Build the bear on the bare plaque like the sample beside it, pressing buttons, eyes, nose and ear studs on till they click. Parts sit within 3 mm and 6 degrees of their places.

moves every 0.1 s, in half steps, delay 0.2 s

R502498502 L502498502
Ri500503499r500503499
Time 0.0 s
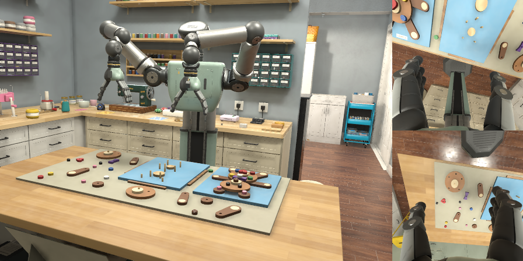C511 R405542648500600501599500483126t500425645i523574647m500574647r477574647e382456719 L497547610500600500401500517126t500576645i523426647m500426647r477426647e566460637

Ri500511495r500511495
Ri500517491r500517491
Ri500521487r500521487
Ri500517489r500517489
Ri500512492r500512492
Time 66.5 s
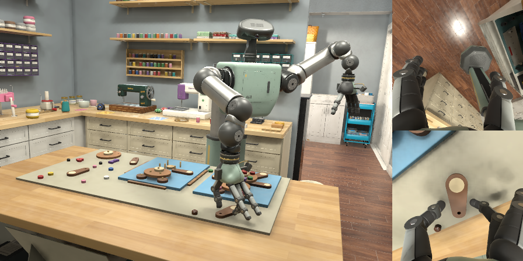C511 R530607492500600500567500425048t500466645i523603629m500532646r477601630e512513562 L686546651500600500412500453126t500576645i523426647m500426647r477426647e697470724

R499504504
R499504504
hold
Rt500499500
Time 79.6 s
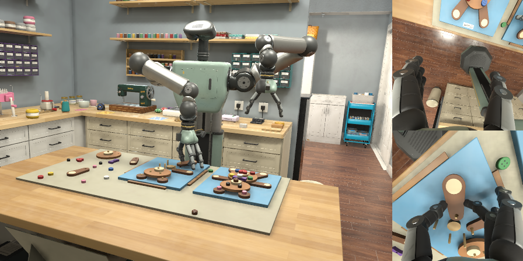C511 R495604601499600501563501422031t500471645i523578645m500519646r477577645e438499634 L580547614500600500402500521126t500576645i523426647m500426647r477426647e635470662

hold
hold
R499500504t500509498m500489496
Rt500499500m500499500
R498500502m500501500
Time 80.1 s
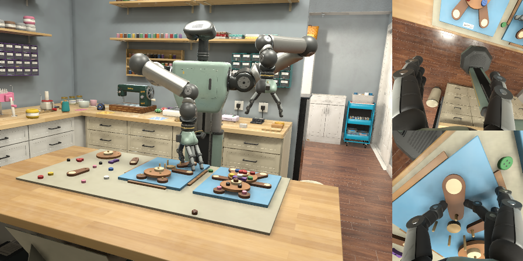C511 R495605601499600501563501422031t500471645i523578645m500519646r477577645e438500634 L580547614500600500402500521126t500576645i523426647m500426647r477426647e635470662

Rt500499500
R500498502m500501500
R500494502t500499500
R498480502t500495500i500502499m500505500r500502499
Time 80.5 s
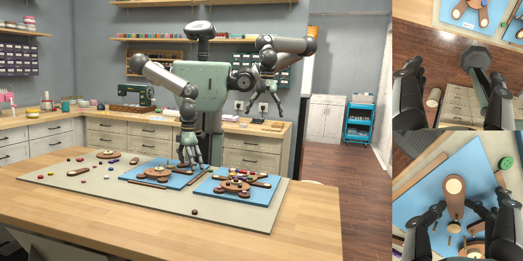C511 R495606602499600501563501422035t500469645i523578645m500521647r477577645e438500634 L580547614500600500402500521126t500576645i523426647m500426647r477426647e635470662

R493464505500498500500t500490500i500513493m500513500r500513493
R472454513500486500500t500488500i500517490m500515500r500516491e474460514
R450454518500468500500t500488500i500517489m500515500r500516490
R437466522500450500500t500488500i500511492m500513500r500513491
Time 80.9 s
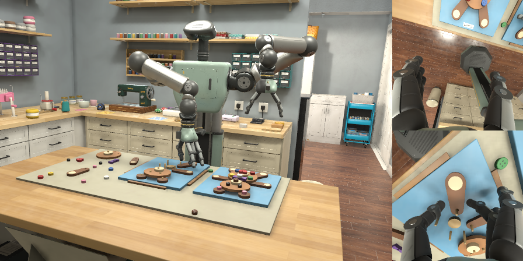C511 R493599602499600501566501425052t500462645i523588640m500531647r477587641e435495636 L580547614499600500402499521126t500576645i523426647m500426647r477426647e635470662

R435482522500436500500t500488500i500509493m500513500r500510492
R438492520500430500500t500487500i500506495m500512500r500507494
R442496519500428500500t500487500m500512500e461472524
R446498519500428500500t500487500m500512500e467474523
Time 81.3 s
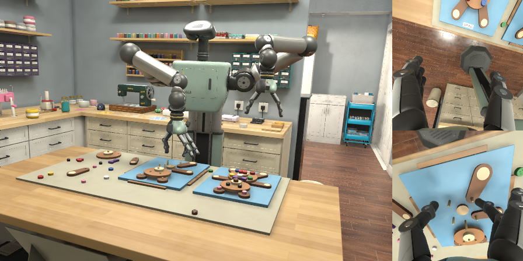C511 R479594606499600501592501462080t500449645i523601631m500546647r477600631e424488641 L580546614500600500402500521126t500576645i523426647m500426647r477426647e635470662

R446498519500428500500t500487500i500501499m500512500r500502499e467478523
R448498518500428500500i500502498m500509500e469480523
R450498516500430500500t500495500e471480523
R450500516500430500500t500499500e469486523
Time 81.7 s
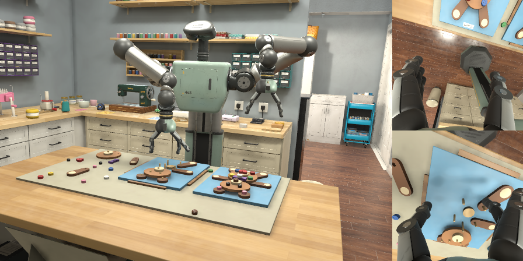C511 R469594609499600500600501509105t500436645i523601631m500559647r477603629e418483645 L580547614499600500402499521126t500576645i523426647m500426647r477426647e635470662

R450498518498428500500t500501500e459502523
R450498518498428500500t500502500e449516524
R448500518500428500500t500502500e449518526
R444502519500428500500e450520528
